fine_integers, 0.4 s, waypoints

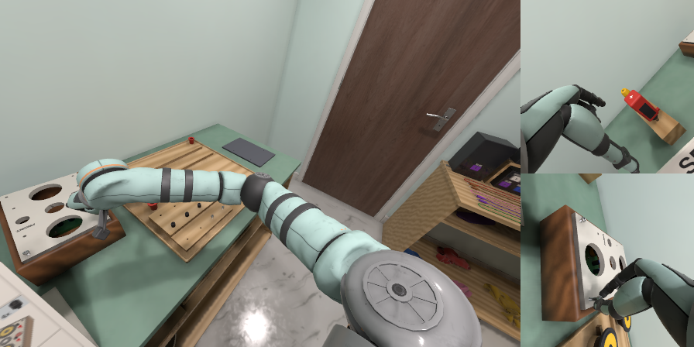R 631 -10 106, 30 -19 -94, 70 71 8, 0, tips 12 31 104, 13 49 106, 5 37 60. L 480 453 317, 13 3 -99, -97 -20 -14, 61, tips 13 11 103, 13 -89 104, 5 -37 63. Base. Head -43 29. Camera 183 -60 528, 51 -60 -62, -66 -73 16
63091,-961,10635,10661,25716,-874,0,1237,3090,10434,1316,4924,10559,511,3673,6001,48012,45278,31673,-23538,19129,-1342,6098,1291,1073,10317,1297,-8893,10387,501,-3677,6280,0,0,0,-7492,5006

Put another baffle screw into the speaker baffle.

63114,-862,10125,10661,25717,-877,0,1254,3262,10376,1327,4702,10499,506,3668,5984,48015,45276,31672,-23537,19129,-1339,6103,1271,1081,10343,1366,-8868,10405,554,-3619,6288,4,9,-2,-7472,5006
